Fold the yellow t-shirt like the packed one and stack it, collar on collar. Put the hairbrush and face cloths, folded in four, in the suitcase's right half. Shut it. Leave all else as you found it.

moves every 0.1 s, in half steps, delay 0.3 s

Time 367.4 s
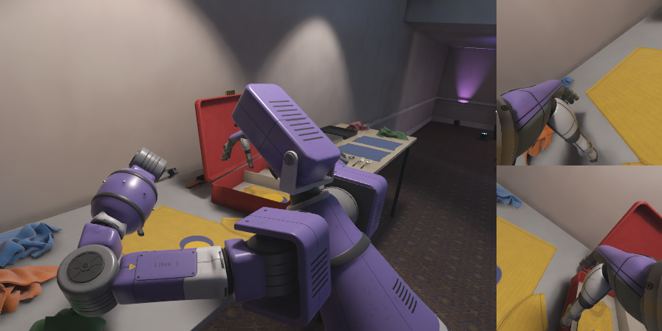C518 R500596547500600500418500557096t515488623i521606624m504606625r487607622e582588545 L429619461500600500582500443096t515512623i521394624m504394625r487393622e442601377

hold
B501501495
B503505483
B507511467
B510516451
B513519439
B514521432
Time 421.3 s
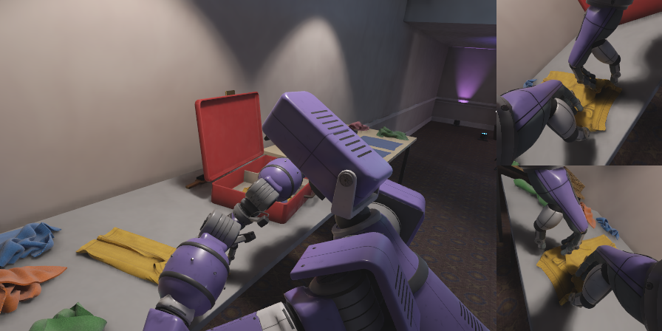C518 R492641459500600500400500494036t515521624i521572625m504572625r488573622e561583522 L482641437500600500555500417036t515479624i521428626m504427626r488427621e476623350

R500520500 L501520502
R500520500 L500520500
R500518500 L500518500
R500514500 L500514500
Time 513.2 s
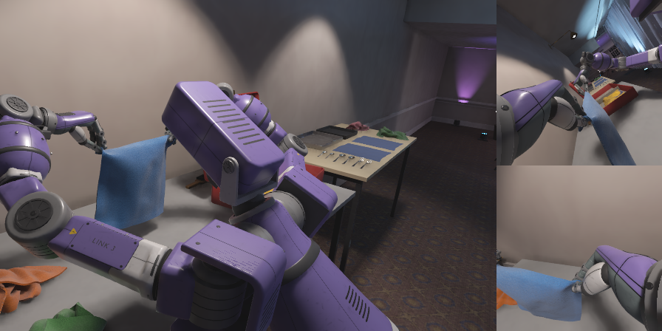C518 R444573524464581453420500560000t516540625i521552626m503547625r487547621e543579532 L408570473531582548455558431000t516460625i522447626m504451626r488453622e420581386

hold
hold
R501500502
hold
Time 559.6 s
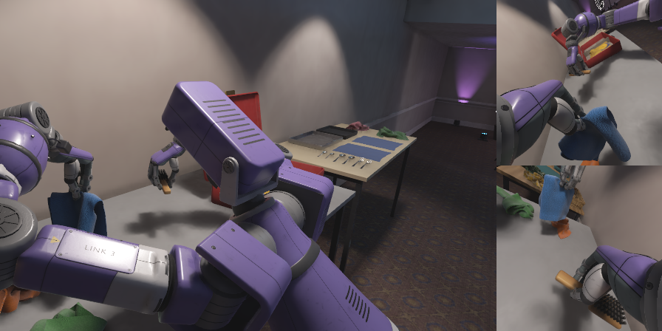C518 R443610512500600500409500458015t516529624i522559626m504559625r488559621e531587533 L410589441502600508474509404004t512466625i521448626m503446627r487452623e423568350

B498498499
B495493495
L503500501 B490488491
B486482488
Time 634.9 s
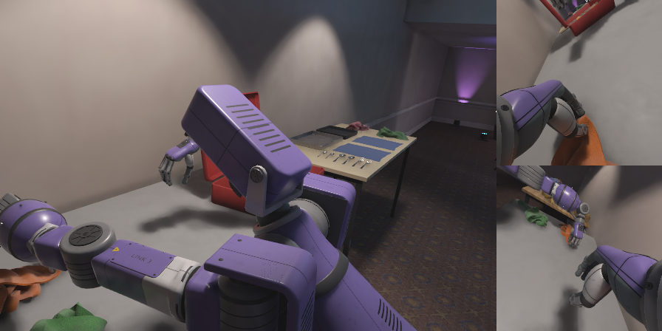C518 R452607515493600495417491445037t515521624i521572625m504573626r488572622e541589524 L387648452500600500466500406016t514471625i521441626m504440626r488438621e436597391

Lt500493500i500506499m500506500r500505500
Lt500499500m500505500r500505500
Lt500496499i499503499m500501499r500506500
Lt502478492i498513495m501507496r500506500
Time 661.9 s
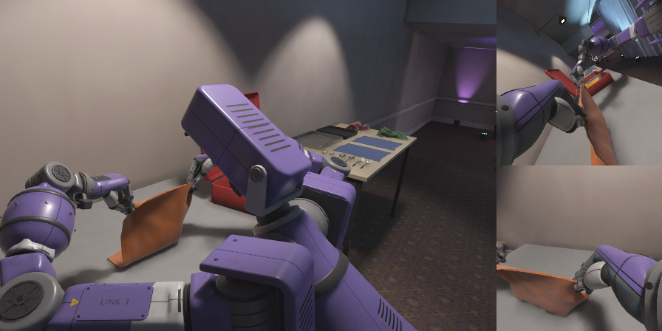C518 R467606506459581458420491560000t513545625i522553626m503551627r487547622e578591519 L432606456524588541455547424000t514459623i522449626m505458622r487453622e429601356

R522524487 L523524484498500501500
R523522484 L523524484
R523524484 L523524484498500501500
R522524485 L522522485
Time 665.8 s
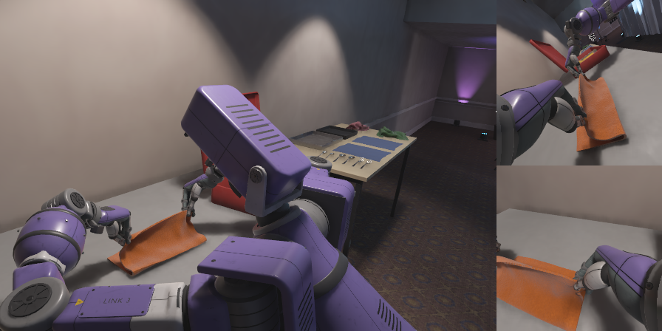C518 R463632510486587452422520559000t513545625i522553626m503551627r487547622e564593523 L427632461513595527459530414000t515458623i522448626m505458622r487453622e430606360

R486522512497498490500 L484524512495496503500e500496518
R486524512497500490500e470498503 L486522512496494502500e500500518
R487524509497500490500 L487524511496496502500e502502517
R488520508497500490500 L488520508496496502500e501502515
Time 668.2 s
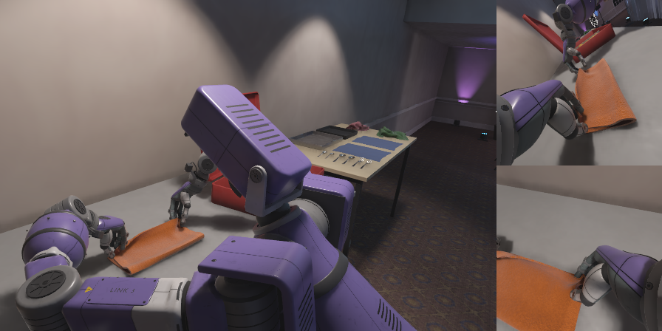C518 R455643516502585447426537556025t516526624i521567625m504565624r488564622e548594525 L419644467507598519465520409022t515472624i521432625m504437624r487437622e431606368

R495484507506498504500i498506500m500511501 L493488499t500513500i499487499m501481499r500488500
R493472512511498508500m501509501 L488478499498502501500t500513500i499487499m501482498r500488500
R494462514517496512500 L487472497498504501500t500508500i499491499
R496460511519490511500i499497500 L490470498498504501500
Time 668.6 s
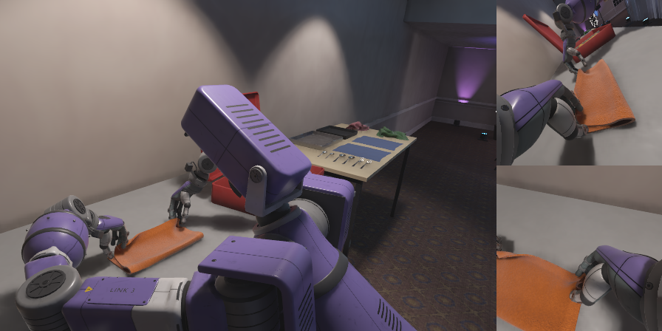C518 R455642517502585448426536556034t515524624i521574625m504572625r488570622e548594525 L419643467507598519465520409035t515475624i521426625m503424626r487430622e431606368

R499464503517480507500i499496500m501503501 L496472502496504502500i499501500m501499500
R501466497514474506500i499494499m501502501 L501476502496504502500i499503501m501502501
R505470496514472506500i499493499m501501501 L504476503496506502500i499505501m501504501
R506472495513472505500i499492499m501501501 L504478500496506502500i499506501m502505501
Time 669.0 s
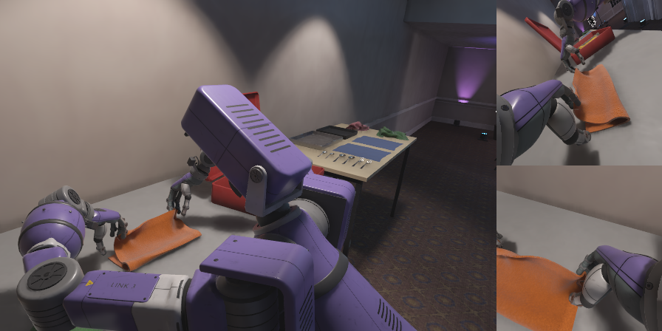C518 R453635519498591458420524555040t515522624i521578625m504576625r488572622e549592525 L417637466507598518463519409058t515485624i521413624m503411624r487421622e430604370

R506472495513472505500i499492499 L507480501496504502500i499505501m502505501
R508472494513472505500m501502501 L507482501496504500500i499504501m501504500
R509474491513472505500i499492499 L508482503498506501500i499503500m501504500
R511476490513472505500 L510486502498506501500i499503500
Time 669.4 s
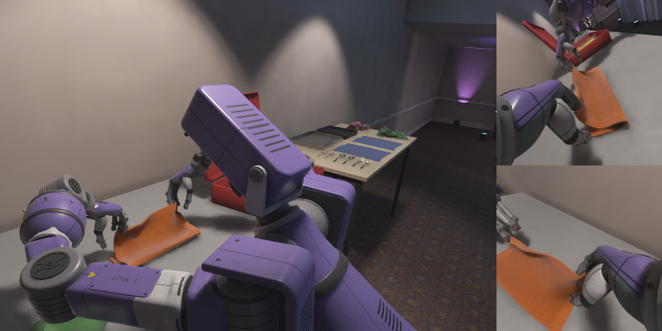C518 R454628519502595468410516540038t515521624i521576625m504573625r488572622e550591525 L417633467506599515459516410054t515486624i521418625m504416625r487421622e430600373

R509478491514472506500i499492500 L510488502496504502500i499502500m501503500
R510476493512472507500m501505501e509488500 L511492504496504502500
R511476490512472505500 L511496504496506502500i499500500m501502499
R511476490510472506500m500506501 L511498504496506502500i499499500
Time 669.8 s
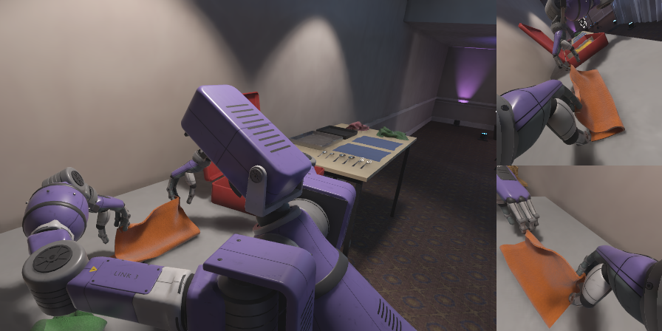C518 R457623517504598479403509522036t515521624i521574625m504571625r488572622e551590525 L419629467506599513456514411050t515486624i521422626m504420626r487421622e431598374

R511476490506470508500 L513498503498506501500
R511476490504470509500 L515500504498506501500i499498500e500488504
R511478486504470509500i500495498m500505501 L518502505496506502500e501488506
R512478483506470508500i501502500m500499500 L519500506496506502500i499498500
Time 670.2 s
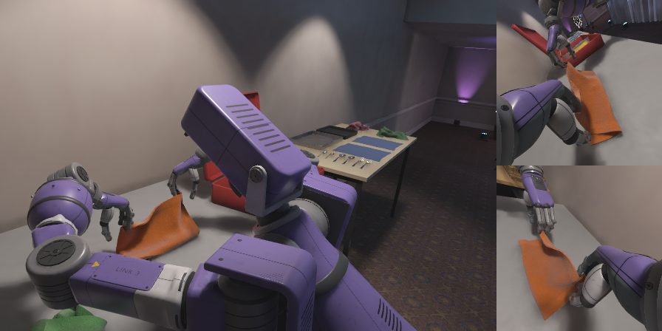C518 R459618516503599488400503502035t515521624i521572626m504571625r488572622e553588525 L421628468505599510452511413049t515486624i521423626m504421625r487421622e431596376

R512480483505472506500i501505500m500496499 L520500508496506502500i499498500
R512480483504472507500i500505501 L522498509496506502500
R511480481504470507500 L522500509498506501500i499497500
R513480480504470509500 L524500508498506501500
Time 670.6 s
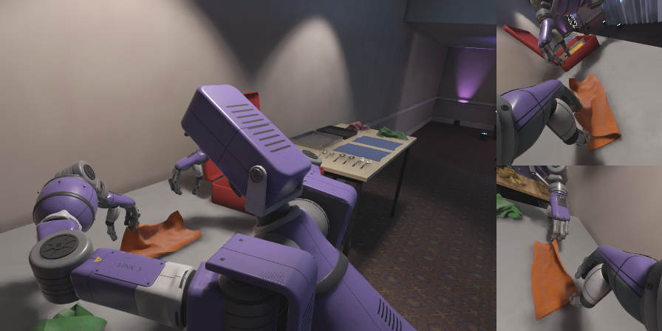C518 R461613513499600492402497480035t515522624i521568625m504576626r488572622e555588524 L425628469505600508448509415050t515486624i521422625m504420625r487421622e431595377

R511480481505472506500 L522500509498504501500
R510486484504478505500 L519500506498504501500m501503499
R507490488503484505500 L514500506498504501500
R504494494501492502500 L508500503
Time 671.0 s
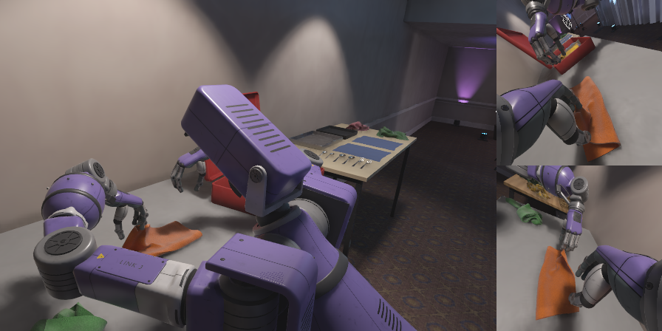C518 R463609509494600495409493459036t515522624i521572625m504573625r488572622e556588524 L430628470504600505444507417050t515486624i521421625m504420625r487421622e432594380

R501498497500496500500
Li499497500m501504499
hold
hold
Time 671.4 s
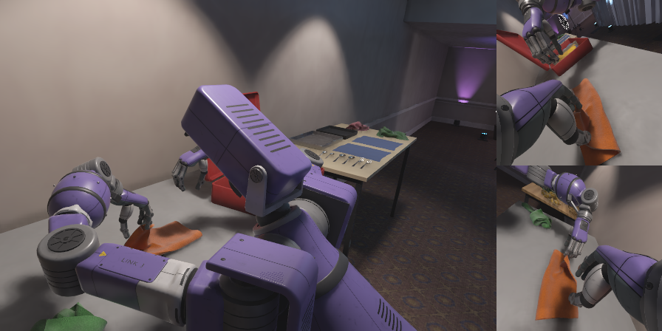C518 R464607507493600496414492450036t515522624i521572625m504573625r488572622e556588524 L433628471503600504443505418050t515486624i521421625m504420625r487421622e432594381

L501500497
L502500490i499496500
L503500483
L504502476
L505502473
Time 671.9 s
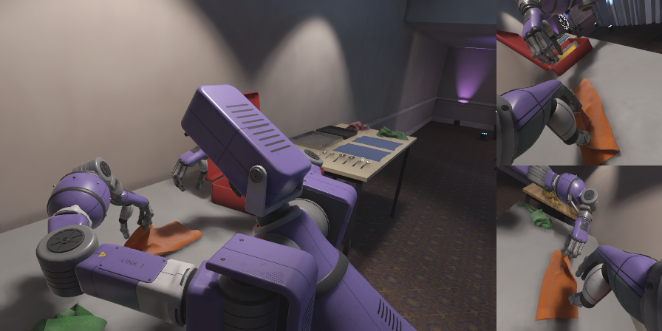C518 R464607507493600496414491450036t515522624i521572625m504573625r488572622e556588524 L433628471503600504443506418050t515486624i521421625m504420625r487421622e432594381

L505502473m501505499
L503504474
L499508476
L494514478i500495500
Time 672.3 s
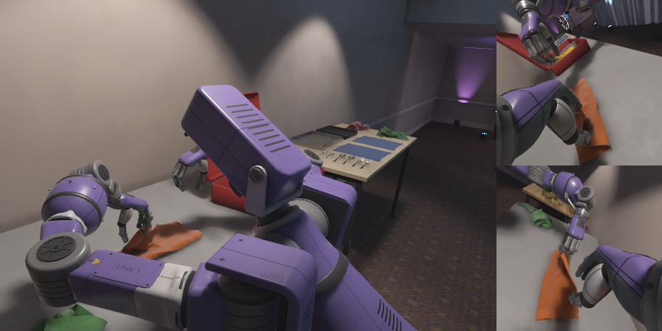C518 R464607507493600496414491450036t515522624i521572625m504573625r488572622e556588524 L434629466503600505443506418050t515486624i521421625m504420625r487421622e431595376

L495520485
L497524488
L497526490e498506492
L494526492i499496500
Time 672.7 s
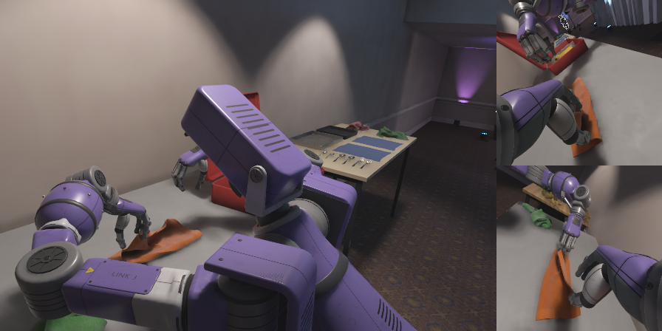C518 R464607507493600496414491450036t515522624i521572625m504573625r488572622e556588524 L433631461503600505443506418050t515486624i521421625m504420625r487421622e430596371

L492526493m501504500
L491526495i499497500
L490524498
L491518500
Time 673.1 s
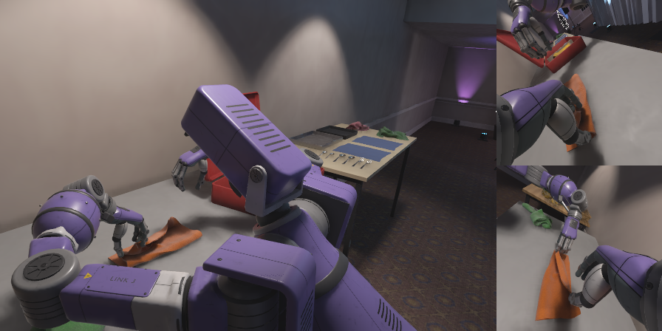C518 R464607507493600496414491450036t515522624i521572625m504573625r488572622e556588524 L432636459503600504443506418050t515486624i521420625m504421625r487421622e430598368

L493512499m501503500
L496508500i499498500m501502500
hold
hold
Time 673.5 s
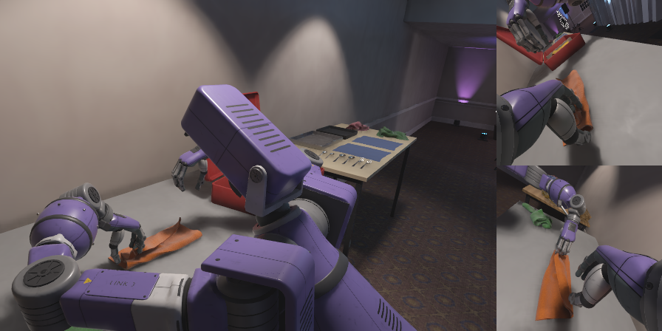C518 R464607507493600496414491450036t515522624i521572625m504573625r488572622e556588524 L430641459503600504443506418050t515486624i521420625m504422625r487421622e430601368

hold
Li498499500m501501499
Rt500502500i500498500m500498500r500498500
R495508507499506498500t500503500m500499500r500497500
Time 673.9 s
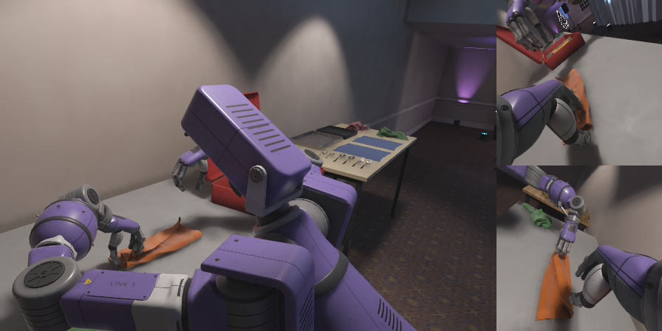C518 R464607507493600496414491450036t515522624i521572625m504573625r488572622e556588524 L430641459503600504443506418050t515486624i521420625m504422625r487421622e430602368

R490518516496512497500t501516497i500491498m500496499r500497500 Lm501501500
R484530526495518494500t500502500i500498500m500497500
R480536532492524493500t501510498i500493499m500496500 Li499500501
R478542533491528491500t499494502i500503501m500499501 Lm501500500
R479546530491528491500t499495501
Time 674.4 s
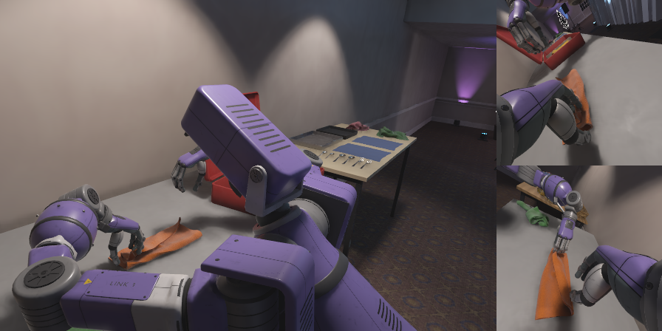C518 R463610509494600494411492455023t516530623i521566624m504570625r488569622e555588524 L430641459503600504443506418050t515486624i521420625m504422625r487421622e430602368

R480548528493528490500 Li499501500
R481550525493528490500e494504501
R484552521492526493500e496506500 Li499501499
R485552519492524497500e498506501 Li499501499
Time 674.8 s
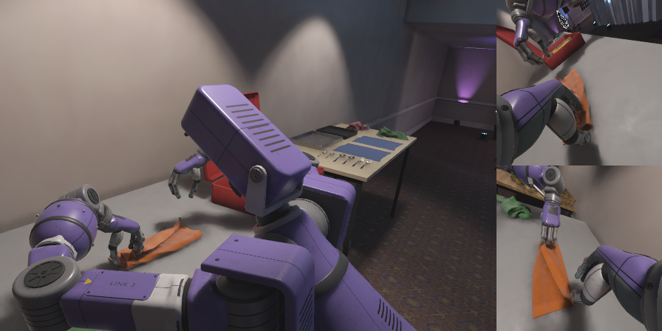C518 R459619515499599488404496474026t515527624i521568625m504568625r488569622e553590525 L430641459503600504443506418050t515486624i521419626m504421626r487421622e430602368

R486554513492522497500 L500500500i499502499
R488554512493520499500 Lm501499500
R494550505496512500500
R497550499 Lm501498500
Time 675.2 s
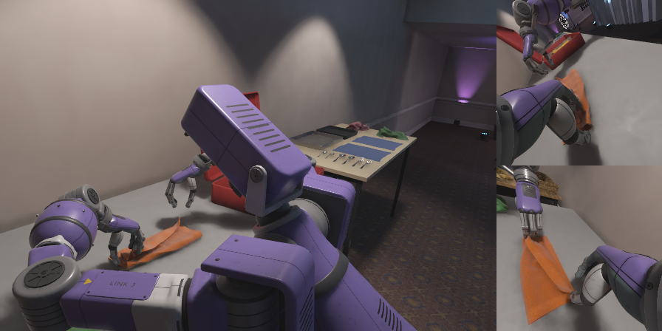C518 R455630519501598482400500492028t515525624i521568625m504568625r488569622e552591525 L430641459503600504443506418050t515486624i521420625m504422625r487421622e430602368

R497542495
R497530495
R501514497 Li499502500m501498500
Lm501497501
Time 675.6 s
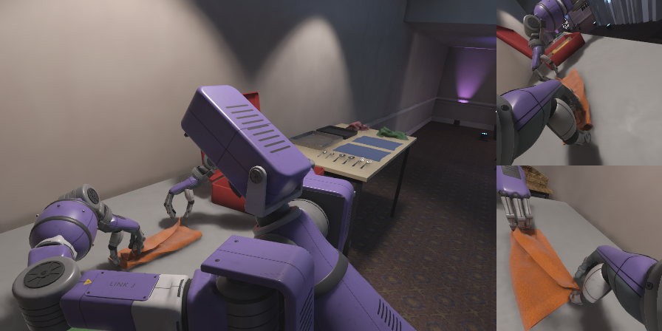C518 R454641520500598479400500500028t515525624i521568625m504568625r488569622e552594525 L430641459503600504443506418050t515486624i521420625m504422625r487421622e430602368

R500500500
hold
Li499503500
Li499504500
Rt500505500i500495500m500495500r500495500 L501500502t500495500i499506500m500504500r500505500
L502500504i500505500m500505500
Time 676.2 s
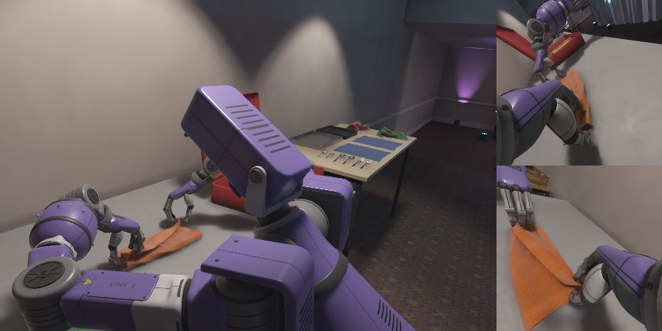C518 R454643520500598479400500500028t515525624i521568625m504568625r488569622e552595525 L430641459503600504443506418050t515486624i521419625m504421625r487421622e430602368

Rt500505500i500495500m500494500r500495500 L504500505t500495500i500505500m500505500r500505500
Rt500504500i500495500m500494500r500495500 L505500506t500496500i500505500m500505500r500505500
Rt500504500i500495500m500494500r500495500 L505500506t500496500i500505500m500505500r500505500
R500502500t500504500i500494500m500494500r500495500 L504500507t500496500i500505500m500505500r500505500
Rt500504500i500494500m500494500r500495500 L503500505t500496500i499506500m500505500r500505500
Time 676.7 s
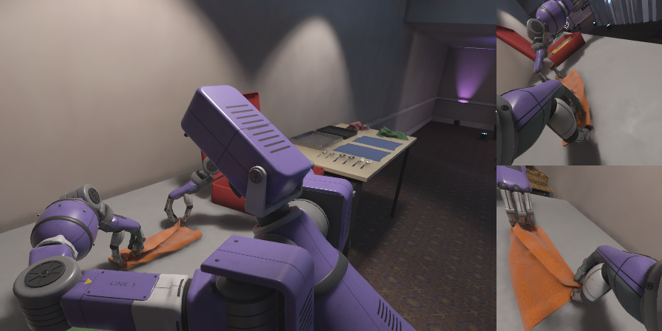C518 R454643520500598480400500500017t515530624i521563626m504562626r488564622e552595525 L431641459503600504443506418040t515481624i522425625m504427625r487426622e430602368

Rt500504500i500494500m500494500r500495500 L504500507t500496500i499506500m500505500r500505500
Rt500504500i500494500m500494500r500495500 L505500506t500496500i500506500m500505500r500505500
Rt500505500i500494499m500494499r500495500 L505500506t500495500i500506500m501505500r500506500
Rt500506500i500493498m500494499r500495500 L504500505t500495500i500506500m501505500r500506500
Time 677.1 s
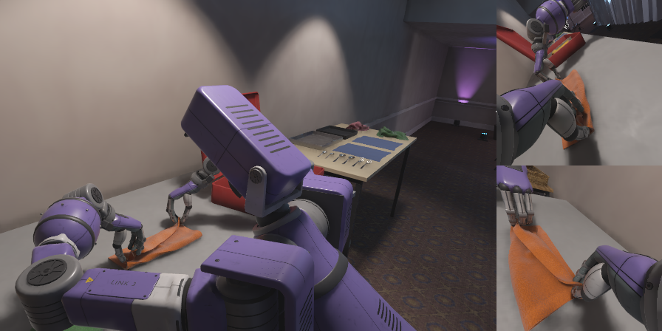C518 R454643520500598480400500500005t515535624i521556626m504555626r488557622e552595525 L431641461503600504443506418029t515476624i521431626m503433625r487433622e430602370

Rt500504499m500497499r500494500 L503500505t500495500i500507500m500505500r500506500
R500502500t502520493i499487495m500493496 L504500507t500495500i500507500m500505500r500506500
Rt504536482i498478490m501487493 L504500507t500495500i499507499m500505500r500506500
Rt507548470i496470484m502483490 L504500505t500495500i499508499m500505500r500506500
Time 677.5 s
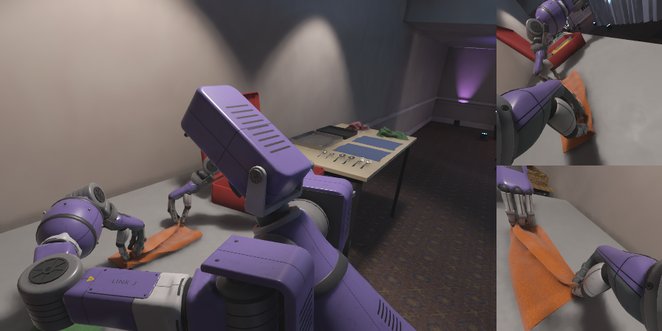C518 R454644520500598480400500500001t515536626i521553626m504551627r488551622e552595525 L432641462503600504443506418016t515470625i521438626m504440625r487440622e430602371

L504500505t500495500i500507499m500505500r500506500
Rt508546471i497471484 L503500505t500494500i500507499m500505500r500506500
Rt508544472 L502500504t500492499i500508498m500506499r500505499
Rm502485491 Lt500491499m500506499
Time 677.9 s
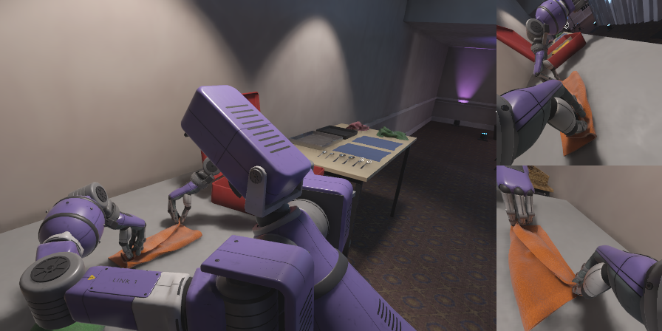C518 R454644520500598480400500500000t514538624i521550626m504550626r488547622e551595525 L433641463503600504443506418006t515466625i521444626m504446625r487447622e430602372

Lt500492499
Rt509543473 Lt500492499
Li499501500m501503499
Lt502480492i498508497m502508496
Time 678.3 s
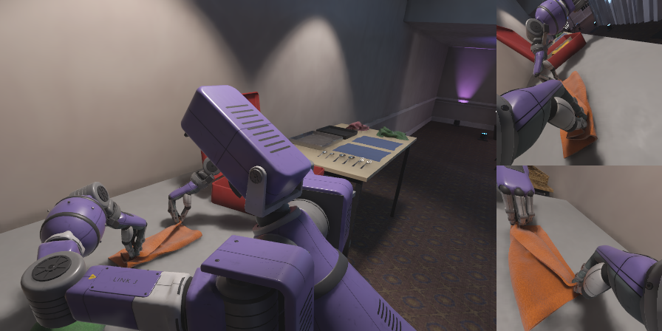C518 R454644520500598480400500500000t513540624i521550626m504549626r488547622e552595525 L434641464503600504443506418000t515462626i522452625m503450626r487453621e431602372

Lt504464481i497518491m502514492
Lt507452469i497526485m502519489
hold
R502496499498502501500 L500496500t507455471
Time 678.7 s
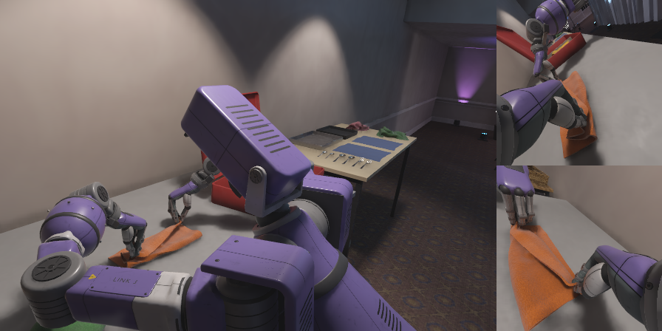C518 R454644520500598480400500500000t513540624i521550626m504549626r488547622e552595525 L434641464503600504443506418000t515460625i521452625m504449627r487453621e431602372

R505488497496506502500 L499490498502500499500
R509478496496508500500 L501482497504500498500
R512470492494510501500 L500474496505500497500e498488487
R515466490494512501500 L501472493506498495500
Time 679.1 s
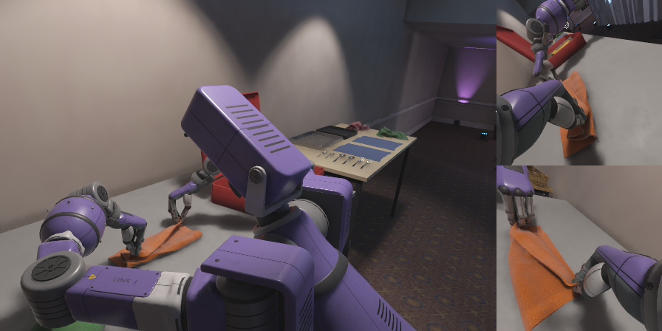C518 R454643519500598479400500501000t513540624i521550626m504549626r488547622e552595525 L433641464504600505443506418000t514456624i521452625m503450627r487453621e431602372

R517464489492514502500 L500470491508498494500
R519466489491514500500 L502472490506500495500
R518466487491514500500 L503470492507500496500
R518468487494514501500 L505472491507500496500
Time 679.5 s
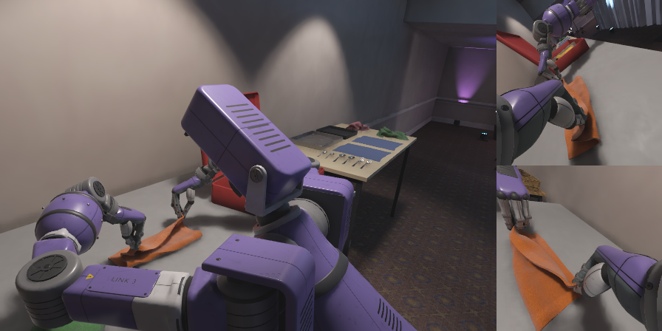C518 R457637518497597475400499509000t513540624i521550626m504549626r488547622e556594524 L434635463506599509444511418000t514456624i521452625m503450627r487453621e430600370

R520466486494514501500 L505472488508498494500
R522468485491516500500 L505472488508498494500
R523470484490516503500 L505472488506498495500
R523472484491514504500 L505472488506500495500
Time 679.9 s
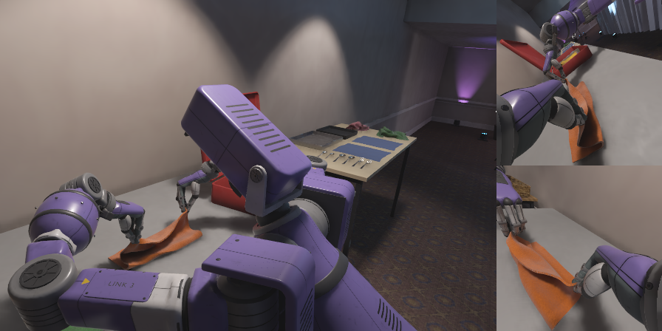C518 R460630515493595470402499519000t513541624i521550626m504549626r488547622e561592524 L434629461509599514444517419000t514456624i521452625m503450627r487453621e430600367

R523472484492514506500 L507472488506500495500
R522472482492514506500 L509472487506498495500e499492476
R524472481492514506500 L511472486507498496500
R524474481492514506500 L510474484507498496500
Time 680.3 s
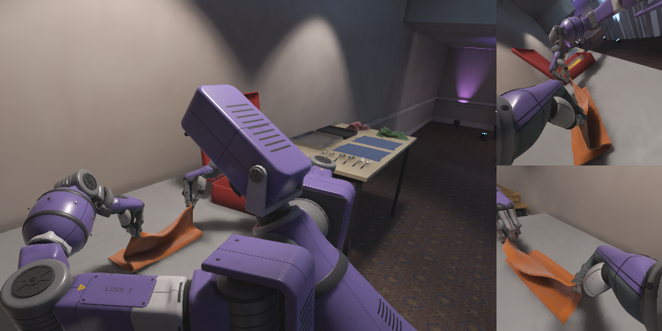C518 R465623511488593465405499530000t513541624i521550626m504548626r488547622e567592522 L436623459513597519446523419000t513456624i521452625m503450627r487453621e429600363

R526476480490514507500 L512476483506498495500
R527480478490516507500 L514480482506498495500
R529486477490516507500 L515484481508498494500
R531496476490516507500 L517494480508498494500
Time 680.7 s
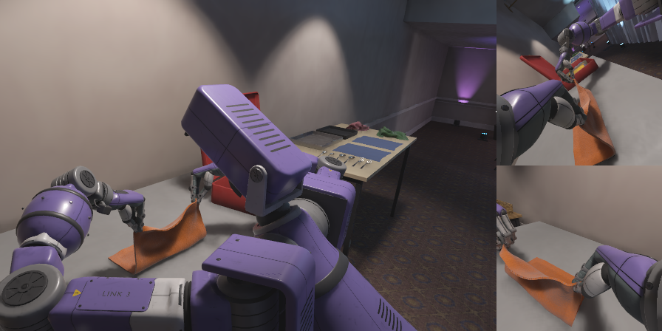C518 R470618507479590462409496540000t514541624i521550626m504548625r488547622e575591520 L438618456515596524448529419000t513456624i521452625m503450627r487453621e429599358

R531508476493516508500e547510477 L519506480509498496500
R529516477495516507500 L520516481509498496500
R523520480496512506500 L518522482506498495500
R519522484497510504500 L515522486505498496500
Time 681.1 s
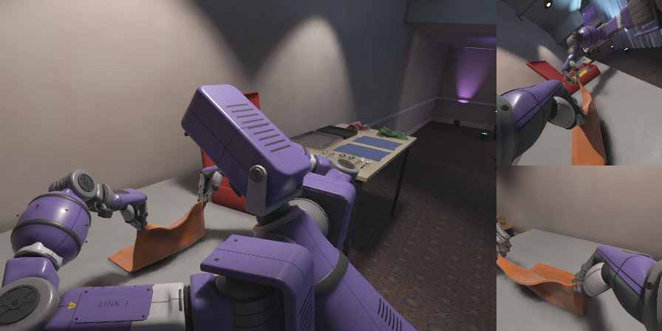C518 R476615502470586459414494551000t514541624i521550626m504547625r488547622e584591516 L442615452519594530451535420000t513456624i521452625m503450627r487453621e430600352

R513518489497506504500 L511518490
R508510494498504501500 L506512495502500499500
R504504498500502500500
R500502500
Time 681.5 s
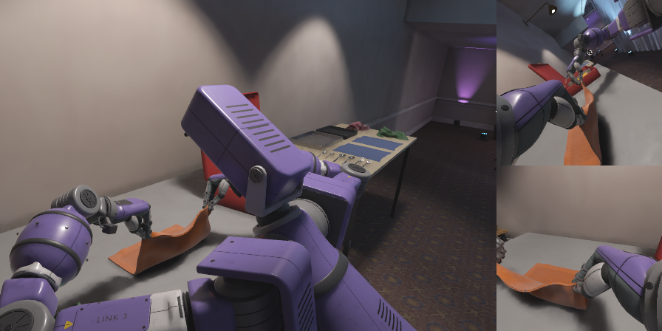C518 R480619498462584460420492559000t514541624i521550626m504547625r488547622e592593511 L445619448521592534453540421000t513455624i521452625m503450627r487453621e431605345

hold
hold
hold
R494500505499500498500 L495500503e498492501
R488502512497500495500 L487502506498498501500
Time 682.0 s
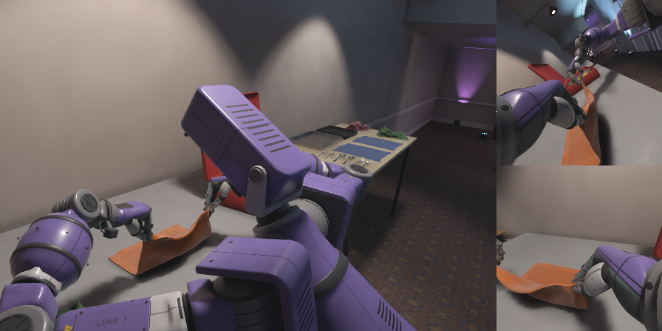C518 R481620498461583461420491560000t514541624i521550626m504547625r488547622e593593510 L446620448521591535453541422000t513455624i521452625m503450627r487453621e432606344

R482504518496500493500 L482504509
R478506520496500491500 L479506512496498502500
R477508520497500490500 L478506513497498504500
R477508520497500488500 L476508514497496504500
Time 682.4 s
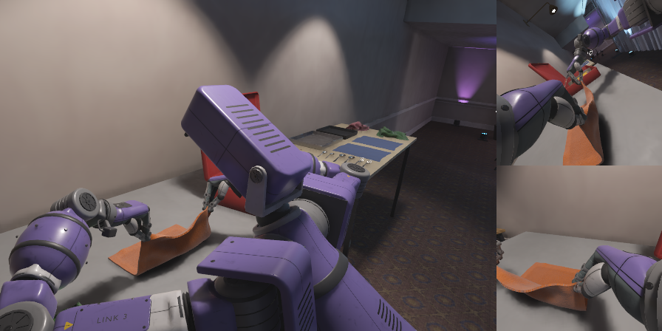C518 R479620499464584460420494560000t514541624i521550626m504547625r488547622e592593511 L444620449521592534453540421000t513455624i521452625m503450627r487453621e431605344

R477508520497500488500 L478510515496496502500
R477510520497500490500 L480510514495496503500
R478512518497500490500 L480512514
R478514518497500490500 L480514514497496504500
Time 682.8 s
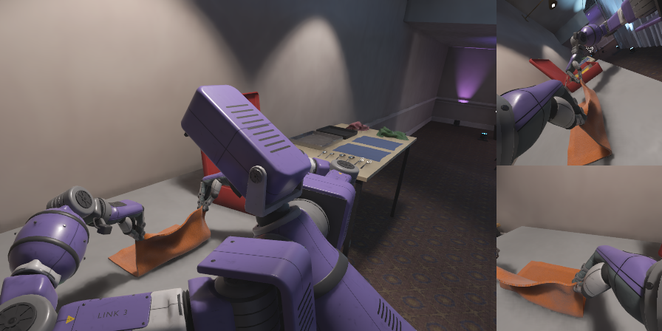C518 R474622504470585457420502560000t514541624i521550626m504547625r488547622e584592516 L439622452518593532454537419000t513455624i521452625m503450627r487453621e431605348

R478514518496500493500 L480516514496496502500
R479516517496500493500 L480516514496496502500
R478518515498500492500 L482518513497496504500
R478520515498500492500 L484518512497496504500
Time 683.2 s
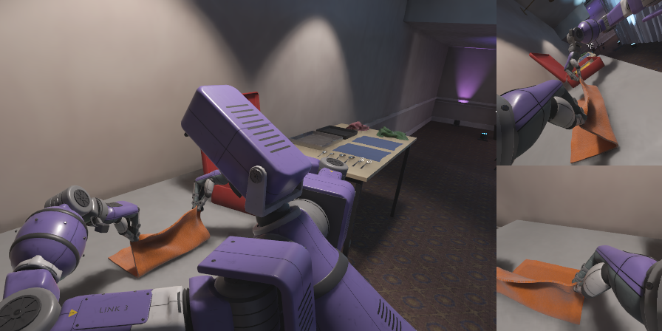C518 R470625508476586455420509560000t514541623i521550626m504547625r488547622e577592519 L435625455516594530456534417000t513455624i521452625m503450627r487453621e430605352

R480520514498500492500 L484520512498496501500
R480520514498500492500 L484520512496496502500
R480520514498500492500 L484522512496496502500e499494512
R480520514498500492500 L486520512496496502500e499494512
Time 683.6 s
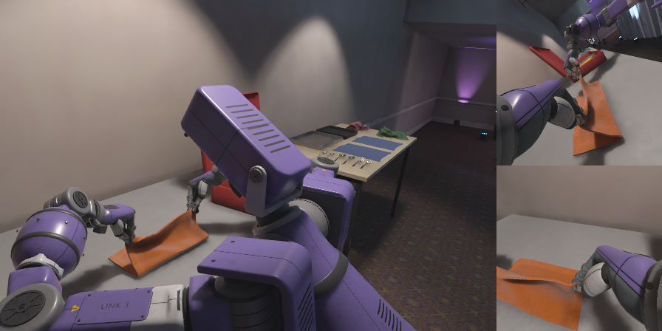C518 R465629511481587453421515559000t514542623i521550626m504547625r488547622e570592522 L431629457514595528458532415000t513455624i521452625m503450626r487453621e430605355

R480522514497500490500 L486522512496496502500
R482522513497500488500 L486522512496496502500
R482524513497498488500 L486524512496496502500
R482524513497498488500 L487522511497496504500
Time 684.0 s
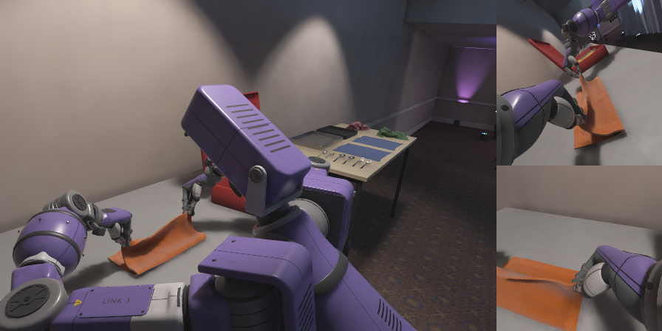C518 R461633514487587452422521559000t514542623i522550626m504547625r488547622e563593523 L428633460512596526460529413000t513455624i521452625m503450626r487453621e430605358

R482524513497500488500 L489524510497494504500
R483524511495500489500e468500502 L488524508496494502500
R485524510496498491500e470498502 L488524508496496502500
R487520509498498492500 L491522509496496502500
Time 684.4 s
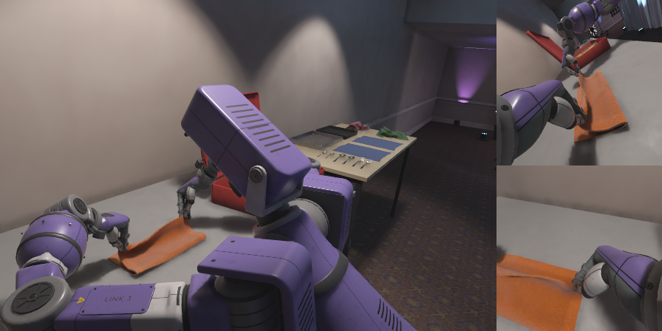C518 R458638517495586450424529557000t514542623i522551626m504547625r488547622e556594524 L425638462510597524462526411000t513455624i521452625m503450626r487453621e430606361

R490516507499500494500 L495518507
R494512505499500494500 L495512504498498501500
R497508504
R498502501
